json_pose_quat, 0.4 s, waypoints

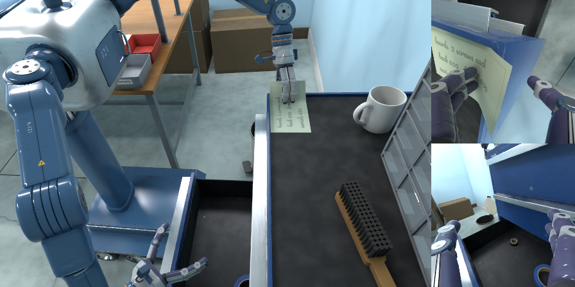R 414 -426 792, 58 81 -6, 81 -58 -9, 126, tips 0 -75 146, 12 74 147, -12 74 147. L 684 -1 953, 9 -47 -88, -17 86 -48, 74, tips 0 46 146, 12 -46 147, -12 -46 147. Camera 612 -704 1510, -16 66 -74, 99 12 -10
{"right": {"position": [0.414, -0.426, 0.792], "rotation": [0.339, -0.662, -0.306, -0.595], "gripper": 0.126, "thumb": [0.000, -0.075, 0.146], "index": [0.012, 0.074, 0.147], "middle": [-0.012, 0.074, 0.147]}, "left": {"position": [0.684, -0.001, 0.953], "rotation": [0.024, -0.092, 0.964, -0.247], "gripper": 0.074, "thumb": [0.000, 0.046, 0.146], "index": [0.012, -0.046, 0.147], "middle": [-0.012, -0.046, 0.147]}}

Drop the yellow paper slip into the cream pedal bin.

{"right": {"rotation": [0.339, -0.662, -0.306, -0.594]}, "left": {"position": [0.686, 0.000, 0.954], "rotation": [0.024, -0.092, 0.965, -0.246], "gripper": 0.050, "thumb": [0.000, 0.034, 0.146], "index": [0.012, -0.031, 0.147], "middle": [-0.012, -0.031, 0.147]}}
